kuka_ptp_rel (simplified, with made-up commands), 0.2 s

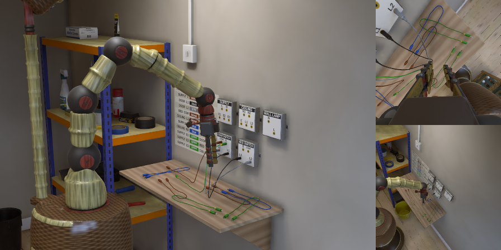R joints 33 2 26 97 -4 50 36, 474 -306 192, 5 -9 -99, -92 -39 -1, 30. Torso joints 199. Base. Camera -1266 -1382 854, 80 55 -24, 57 -82 0

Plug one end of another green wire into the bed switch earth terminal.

PTP_REL {A1 4.61, A2 -0.85, A3 1.49, A4 2.24, A5 0.14, A6 -1.91, A7 6.24}
